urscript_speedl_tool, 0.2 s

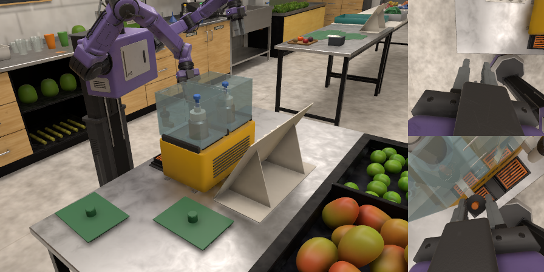R -70 490 1338, 17 87 -46, -94 0 -34, 37. L 171 292 1729, 19 96 -22, -75 0 -66, 26. Base. Camera 718, -2 45 89, 100 4 0

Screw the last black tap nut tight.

speedl(in_tool([0.001, -0.001, -0.004, -0.16, -0.02, 0.24]), a=5) # right
rq_move(255) # right
speedl(in_tool([0.000, 0.000, 0.000, 0.00, 0.00, 0.00]), a=5) # left
rq_move(186) # left
set_base([0.000, 0.000, 0.00])
